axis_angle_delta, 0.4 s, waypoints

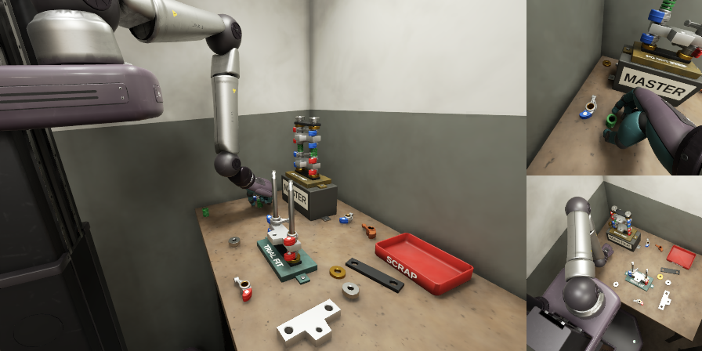R 423 239 20, 4 42 -91, 100 -9 0, 22, tips 15 21 124, 15 72 125, 6 44 74, -10 40 66, -21 39 60. Base. Camera 165 -512 372, 33 89 -30, 93 -36 -6

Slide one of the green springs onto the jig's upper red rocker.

position: 0.0 0.0 -0.1; gripper: 0.6; thumb: 0.0 1.2 0.0; index: 0.0 -1.1 0.0; middle: 0.0 0.0 0.1; ring: 0.0 0.0 0.0; little: -0.1 0.0 -0.1
